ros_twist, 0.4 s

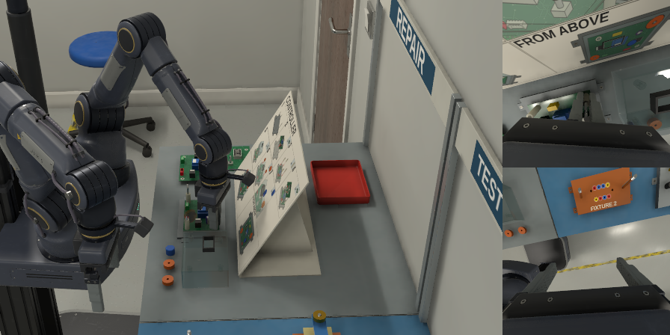R 251 -497 1065, 0 0 -100, 0 -100 0, 110. L 402 -65 882, 0 0 -100, -23 -97 0, 10. Base. Camera 596 -1493 2002, -6 83 -55, 100 7 0

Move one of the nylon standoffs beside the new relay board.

right_twist: {linear: {x: 0.000, y: 0.000, z: 0.000}, angular: {x: 0.00, y: 0.00, z: 0.00}}
right_gripper: {position: 0.110}
left_twist: {linear: {x: 0.000, y: 0.000, z: 0.061}, angular: {x: 0.00, y: 0.00, z: 0.00}}
left_gripper: {position: 0.000}
cmd_vel: {linear: {x: 0.000, y: 0.000}, angular: {z: 0.000}}
